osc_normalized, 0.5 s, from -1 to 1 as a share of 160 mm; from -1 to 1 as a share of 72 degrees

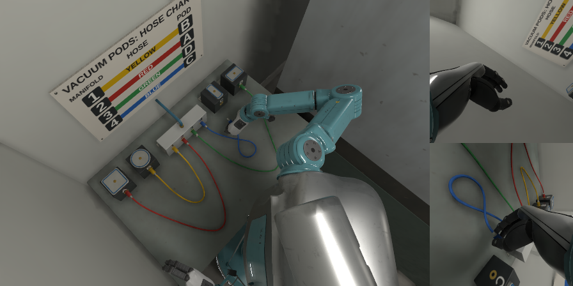R 191 -510 75, 19 -51 -84, 59 74 -32, 10, tips 15 33 125, 24 58 126, 6 57 126. L 374 55 270, 89 -25 -39, -31 32 -89, 25, tips 15 -26 124, 24 -67 126, 6 -67 125. Base. Camera 251 -6 1181, 1 -35 -94, -100 -4 1

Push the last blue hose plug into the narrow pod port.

[-0.008, -0.386, -0.120, 0.030, 0.042, -0.027, 1.00, 0.000, 0.000, 0.000, 0.000, 0.000, 0.000, 0.000, 0.000, 0.000, 0.000, 0.000, 0.000, 0.000, 0.000, 0.000, 0.47, 0.000, 0.000, 0.000, 0.000, 0.000, 0.000, 0.000, 0.000, 0.000, 0.000, 0.000, 0.000]
